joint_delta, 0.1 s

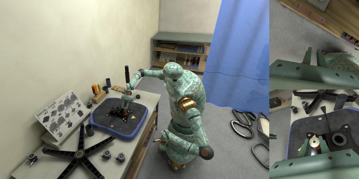R joints 100 44 -86 109 90 -52 22, 613 -63 810, 37 61 -70, 85 -52 -1, 32. L joints 1 62 -21 138 60 -92 64, 364 301 600, 22 -2 -98, -25 -97 -4, 18. Torso joints 128. Base. Camera 605 1009 1745, -7 -82 -57, -99 12 -5

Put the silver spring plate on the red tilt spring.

R488500498499486509498498 B500500500
